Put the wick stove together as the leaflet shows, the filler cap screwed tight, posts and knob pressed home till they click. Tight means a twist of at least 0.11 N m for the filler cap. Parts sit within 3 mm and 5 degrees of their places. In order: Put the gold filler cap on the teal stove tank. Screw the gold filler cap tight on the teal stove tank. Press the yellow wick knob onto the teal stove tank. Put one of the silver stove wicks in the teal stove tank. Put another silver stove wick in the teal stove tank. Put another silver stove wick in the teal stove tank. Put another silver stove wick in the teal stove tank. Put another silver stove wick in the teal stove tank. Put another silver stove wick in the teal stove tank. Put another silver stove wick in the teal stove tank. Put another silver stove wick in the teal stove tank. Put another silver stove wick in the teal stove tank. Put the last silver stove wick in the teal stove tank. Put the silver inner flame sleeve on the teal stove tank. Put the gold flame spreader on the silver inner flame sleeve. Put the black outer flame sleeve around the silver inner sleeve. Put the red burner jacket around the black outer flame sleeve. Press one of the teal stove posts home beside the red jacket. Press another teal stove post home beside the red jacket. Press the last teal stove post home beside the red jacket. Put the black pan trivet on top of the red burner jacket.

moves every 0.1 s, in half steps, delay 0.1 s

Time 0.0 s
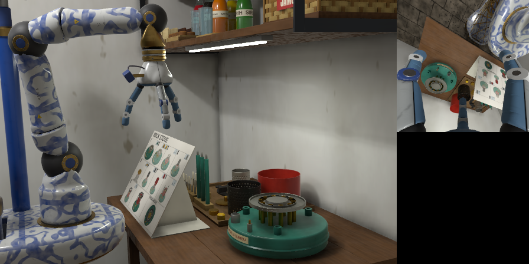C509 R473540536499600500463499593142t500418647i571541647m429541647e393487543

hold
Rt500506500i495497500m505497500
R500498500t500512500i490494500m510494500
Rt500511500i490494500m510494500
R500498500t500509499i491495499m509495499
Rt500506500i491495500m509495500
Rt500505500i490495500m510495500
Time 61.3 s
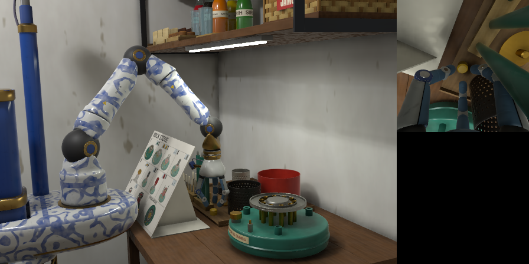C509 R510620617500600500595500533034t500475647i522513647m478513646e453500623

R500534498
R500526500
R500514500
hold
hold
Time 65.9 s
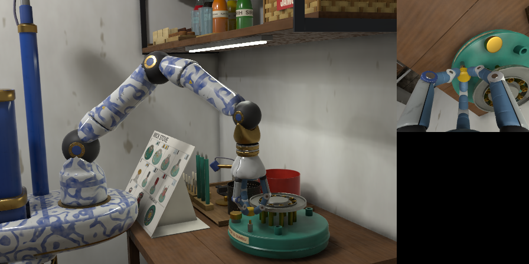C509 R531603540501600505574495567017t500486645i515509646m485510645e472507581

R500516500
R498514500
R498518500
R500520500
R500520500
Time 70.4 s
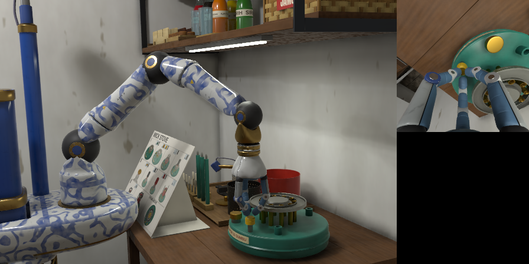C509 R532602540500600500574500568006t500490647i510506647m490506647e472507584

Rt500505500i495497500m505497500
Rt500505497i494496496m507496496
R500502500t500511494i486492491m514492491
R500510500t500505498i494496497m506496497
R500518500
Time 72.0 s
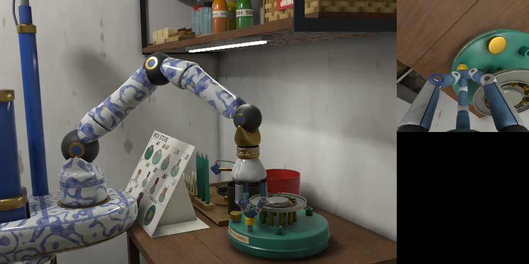C509 R532604540500600500574500568000t500496645i505503645m495503645e473508584

R500466500
R498472498t500538464
hold
hold
hold
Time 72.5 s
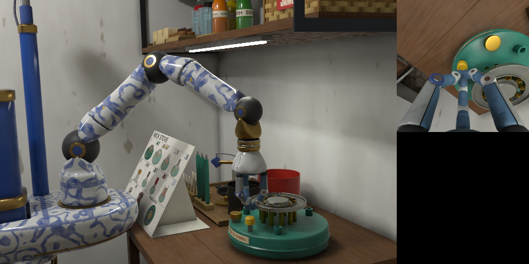C509 R532599540500600500574500568000t500496645i505504645m495503645e471506584

R502484526i457474442m543475442
R504470554t500528476i465479461m535479461
R503472587t500506494i488493489m512493489
R501484606500498500500t500487501i509505501m491505501
R500494616t500486502i512507502m488507502
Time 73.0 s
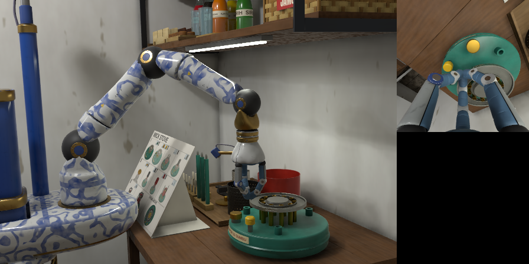C509 R533594556500600500573500568000t500492644i506504644m493504644e466501592

R498498616498498500500e475486558
R497500616498496500500t500495501i506504501m494504501
R494500618t500499500i502501500m498501500
R493500616500496500500
R491502616t500501500
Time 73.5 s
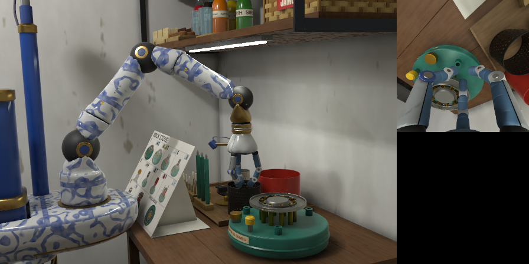C509 R531594587501600498571501570022t500481646i516510647m484510647e459498606

R488504617500496500500i499500500m501500500
R485504615500496500500e478502548
R483504615500496500500t500501500i499499500m501499500
R481504615500496500500
R477504612498496500500
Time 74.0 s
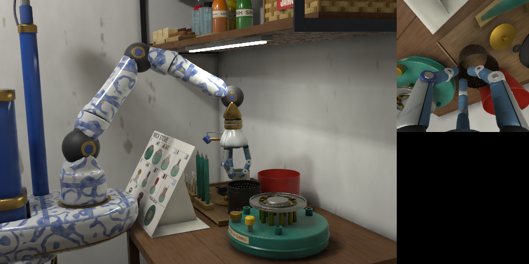C509 R527595618501600497569502572019t500482646i515509647m484509647e453498618

R475504612498496500500
R473506614500496500500
R469506614500496500500
R465506612500496500500e478514544
R463508609500496500500e478518546
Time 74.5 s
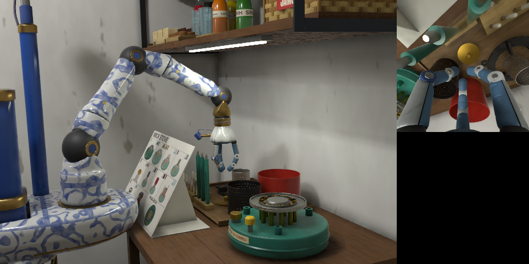C509 R519597647501600495566503575019t500483646i515509647m485509647e447501629

R459508607500496500500e478518542
R455510607500496500500e479520540
R451510604500496500500e477520540
R446512602e477522540
R440514599500498500500e473520538
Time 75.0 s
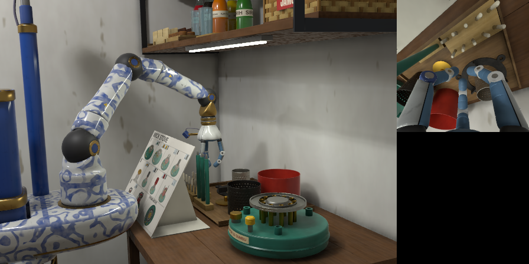C509 R506599675501600494564504577019t500483646i515509647m485509647e441506640

R436518593e473522538
R441522577502498500500e473520532
R449524558
R469516532
hold
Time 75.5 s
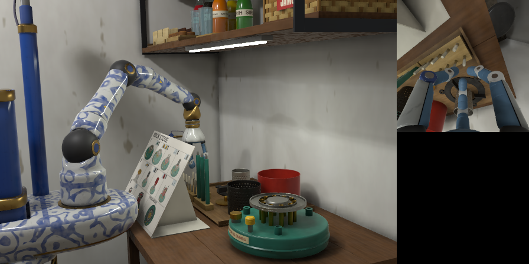C509 R492605693502600494563504578019t500483646i515509647m485509647e434511648

hold
hold
R498518496
R498536494
R498540496
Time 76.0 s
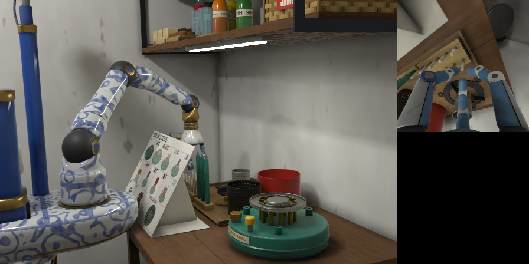C509 R492608693501600494563503578019t500483646i515509647m485509647e435512648

R500530498
R500516498
hold
hold
hold
Rt500504500i496497500m504498500
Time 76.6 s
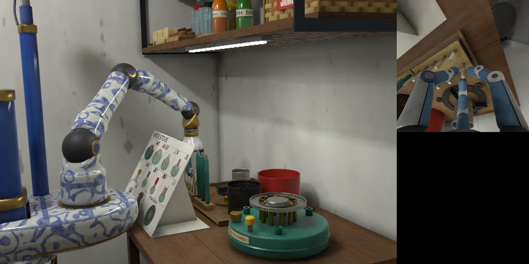C509 R492612692501600494563503578019t500483646i515509647m485509647e435513649

R500500500
Rt500504500i495497500m505497500
Rt500504500i495498500m505497500
Rt500504500i495498500m505497500
Rt500504500i495497500m505497500
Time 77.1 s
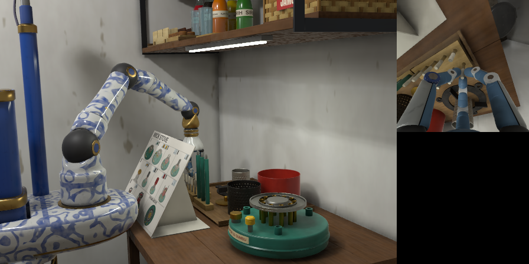C509 R492613692502600494563503578006t500489647i509506647m491506647e435513649

Rt500501499i497498498m503498498
Rt500505497i492495495m508495495
Rt500509494i488493491m513493491
Rt500511494i487493491m514493491
R500486500
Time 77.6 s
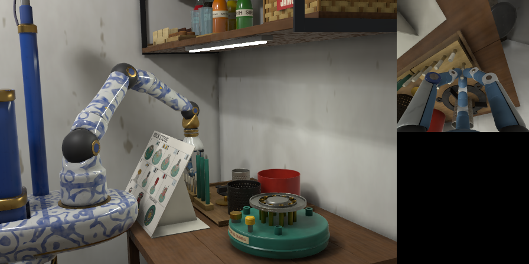C509 R492613692501600495563503578003t500490646i508504646m492505646e435513649

R500462500t500510495m512492492
R512444495
R537442485
R563450469
R580460450
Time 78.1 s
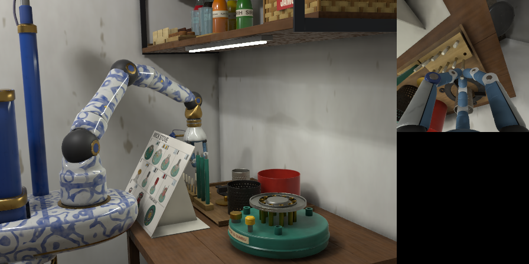C509 R499600689502600495563503578002t500490646i508504646m492504646e438510645

R586470435
R582476426
R577476420498502500500e538500475
R571476416e536500475
R569476413e537498469
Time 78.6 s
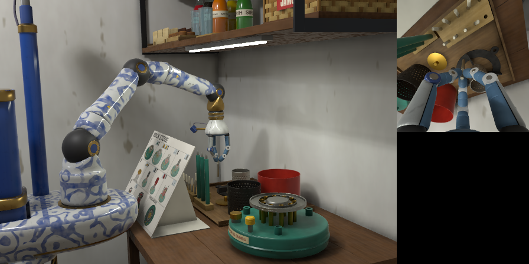C509 R520593670501600494563504577002t500490646i508504646m492504646e450510638

R566478409e537496465
R562478407e535496465
R558478406e533498463
R554478404e533498461
R552478402e533500461
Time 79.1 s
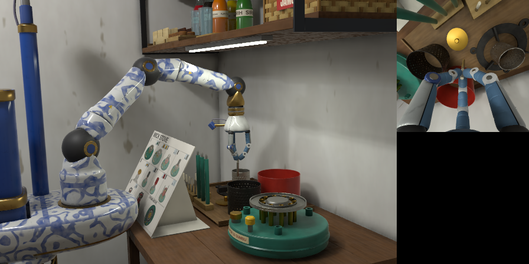C509 R537588646501600494564504577002t500490646i508504646m492504646e459509628

R550478402i489492493e533502461
R546480399e533504459
R545480397e532506456
R543482397
R541482397
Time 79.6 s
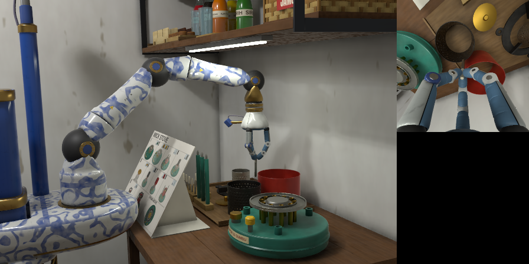C509 R549582619501600494563504577003t500489646i508504646m492504646e468511617

R537482397
R535484394
R533486394
R531486392
R529488390
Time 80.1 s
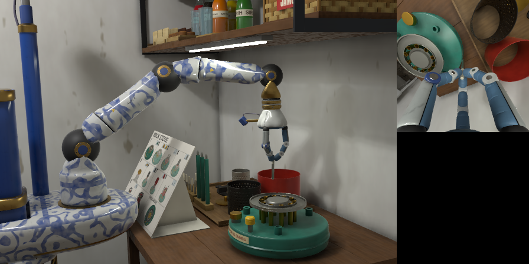C509 R559578592501600495563504577003t500489646i508504646m492504646e477515602

R527490390
R523496392
R518506405
R512520431
R507522460
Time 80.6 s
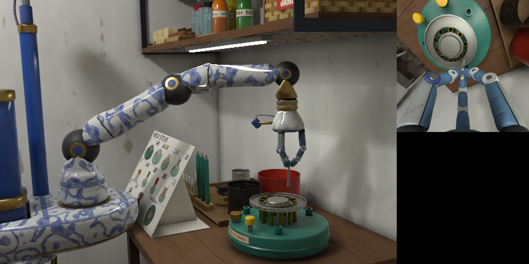C509 R564579566501600495563504577003t500489646i508504646m492504646e485524586

R503512484
hold
hold
Ri488493493m512491492
hold
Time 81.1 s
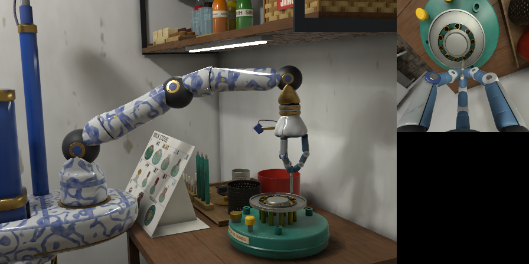C509 R565580564501600494563504577003t500489646i508504646m492504646e485525585

R500502502
R500512502
R502522504
R502524502
R500520500
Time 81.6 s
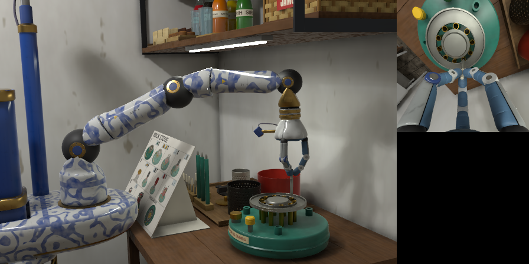C509 R565584565501600494563504577003t500489646i508504646m492504646e485525586

R500522500
R500528500e503504514
R498538500
R498544500
R498548500
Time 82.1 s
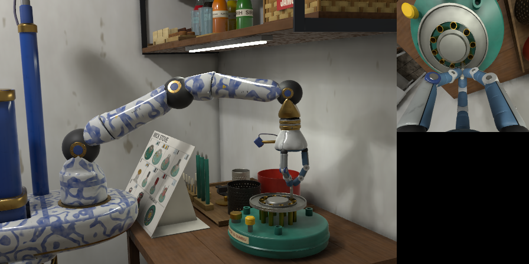C509 R565593565501600494564504577003t500489646i508504646m492504646e486526589

R498544500
R498528500
hold
hold
hold
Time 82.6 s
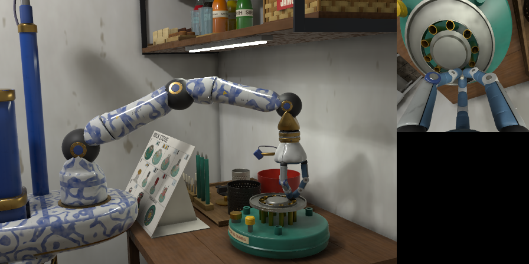C509 R565599564501600494564504577003t500489646i508504646m492504646e486527590

R500498500t500505498i494496497m506496497
Rt500501500i499500500m501500500
R500498500t500499500i501500500m499500500
Rt500499499i501501499m499501499
Rt500498499i502501499m498501499
Rt500497500i502501500
Rt500494500i506503500m494503500
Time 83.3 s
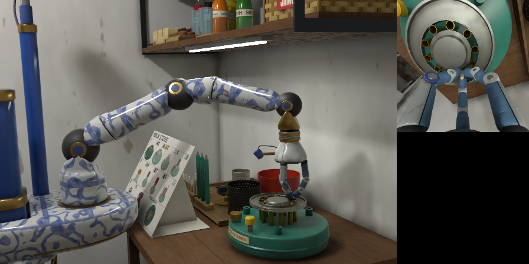C509 R565599564501600494564504577008t500487646i510505646m490505646e486527589

R500494502t500496500i505503500
R498474502
R495458510t500499501
R478466542t500500501
R461486579m500501500
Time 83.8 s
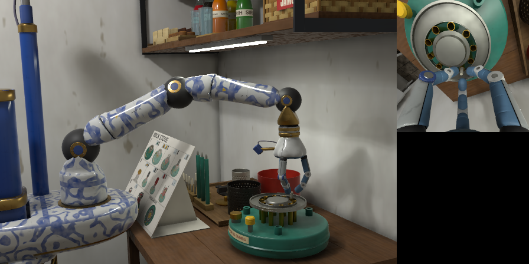C509 R564593566501600494564503577019t500482646i515508646m484508646e484522592

R452500598
R452506600
R452510600502500502500
R451510604e457470557
R451510602e457474555
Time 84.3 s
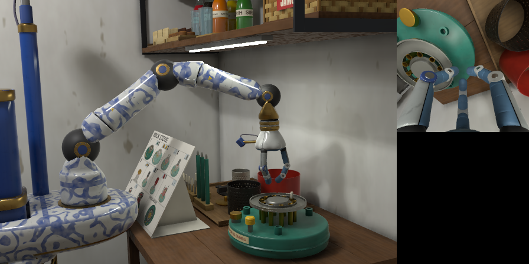C509 R551594592501600495564503577019t500482647i515508646m484509646e471510608

R450510602502498500500e458476549
R449510602504498502500e458480543
R449510602
R450510600
R448510600504500500500
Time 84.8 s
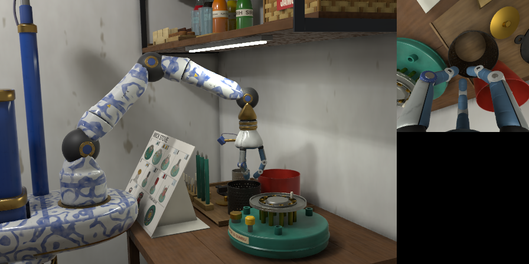C509 R538597619501600496563502578019t500482647i515508646m484509646e460505620

R448508600504498500500
R446508600
R446508600502500502500
R446508600502500502500e465500537
R444508598504498502500e465502537
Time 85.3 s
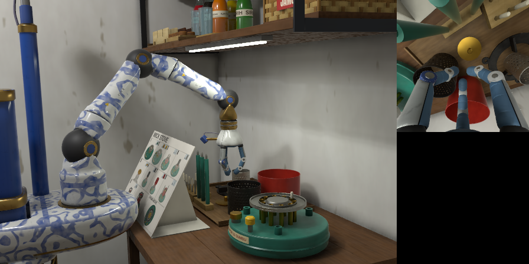C509 R523599645500600498563501578019t500482647i515508646m484509646e451503629

R442508598
R440508595
R440508595502500500500
R436510595
R434510591
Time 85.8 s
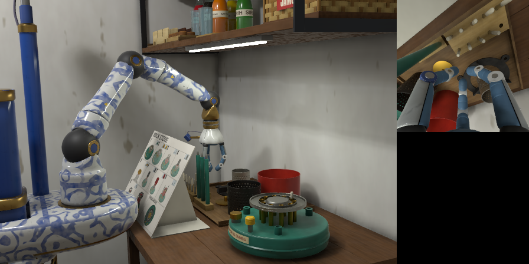C509 R507602671500600499562501579019t500482647i515508646m484509646e442504638

R441512577
R451512558502498500500
R471510532
hold
R500500500
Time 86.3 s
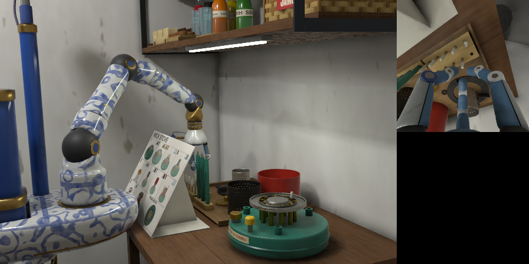C509 R495605686500600500561500579019t500482647i515508646m484509646e437506642

hold
R500502500
R500518498e499508508
R498534496500502500500e501514512
R498538496e505514512
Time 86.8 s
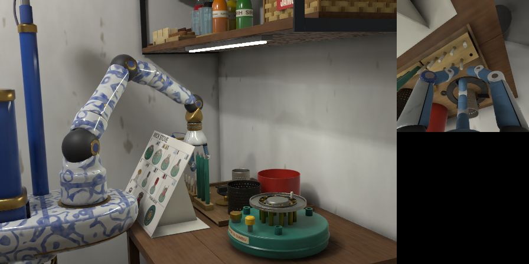C509 R495607685500600500561500579019t500482647i515508646m484509646e437507643

R500530498e505512508
R500516498
R500504500
hold
R500500500
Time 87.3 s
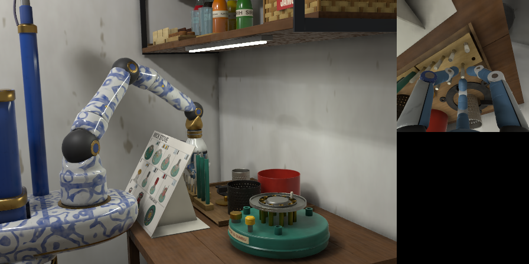C509 R495613685500600500562500578019t500482647i515508646m484509646e438509644

Rt500503500i498499501m502499501
Rt500506500i496498501m504498501
Ri496498500m504497500
Rt500506500i495497500m506497500
Rt500506500i495497500m505497500
Rt500506500i495497500m505497500
Rt500502499i497499498m503498498
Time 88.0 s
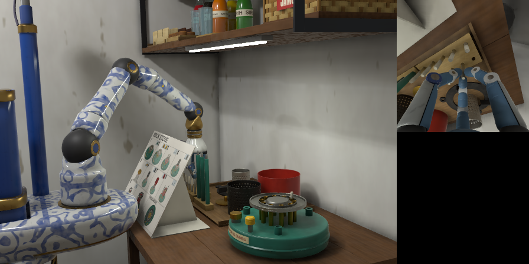C509 R495612685500600500562500578005t500491647i510505648m490506648e438509644

Rt500505497i492496495m508495495
Rt500509494i488493491m513493491
Rt500511494i486492491m515492491
R500496500t500510494
R500476500
